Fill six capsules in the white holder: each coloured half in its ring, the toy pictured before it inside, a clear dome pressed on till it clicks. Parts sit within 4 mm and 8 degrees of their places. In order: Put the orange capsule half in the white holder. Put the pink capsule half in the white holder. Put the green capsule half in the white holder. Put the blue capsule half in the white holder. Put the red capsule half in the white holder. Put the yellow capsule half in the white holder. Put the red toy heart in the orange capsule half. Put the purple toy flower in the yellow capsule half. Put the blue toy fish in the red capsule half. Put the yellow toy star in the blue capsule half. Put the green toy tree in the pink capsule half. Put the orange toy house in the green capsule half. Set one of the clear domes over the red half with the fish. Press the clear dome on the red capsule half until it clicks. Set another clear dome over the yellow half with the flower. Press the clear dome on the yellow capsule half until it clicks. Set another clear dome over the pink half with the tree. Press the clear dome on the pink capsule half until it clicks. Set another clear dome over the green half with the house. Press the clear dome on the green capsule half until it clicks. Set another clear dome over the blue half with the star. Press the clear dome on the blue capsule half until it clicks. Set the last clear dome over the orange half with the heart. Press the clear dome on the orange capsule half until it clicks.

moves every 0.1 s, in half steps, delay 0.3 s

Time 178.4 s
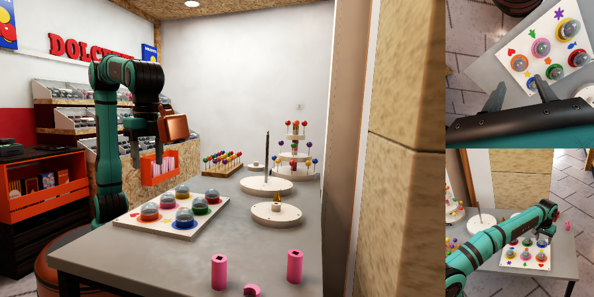C509 R449539424500600500568500573060

hold
hold
hold
hold
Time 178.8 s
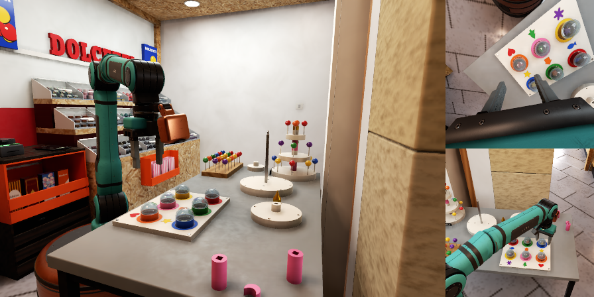C509 R449538424500600500568500573060

hold
hold
hold
hold
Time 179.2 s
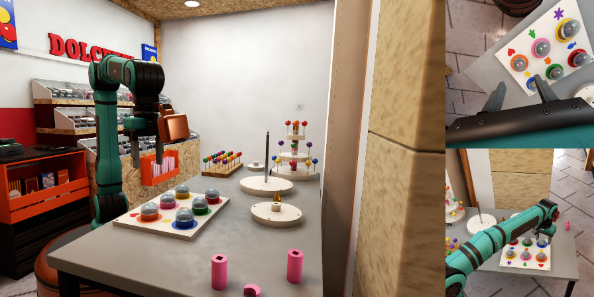C509 R449538424500600500568500573060

done
